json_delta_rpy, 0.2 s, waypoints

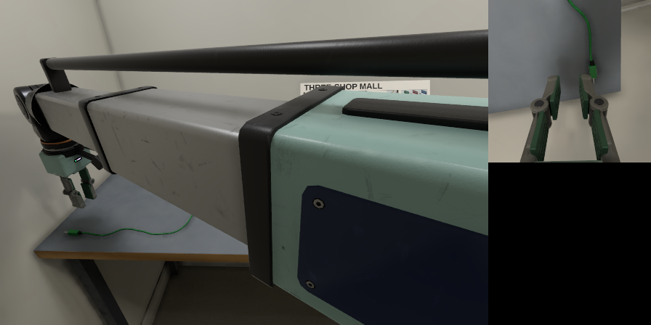R 750 -471 90, 8 -2 -100, 19 98 0, 22. Base. Camera 333 -55 421, 6 -87 -49, -100 -5 -3

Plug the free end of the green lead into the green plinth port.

{"arm": {"position": {"x": 25.3, "y": 27.4, "z": -21.4}, "rotation": {"roll": 0.0, "pitch": 0.0, "yaw": 8.4}}}
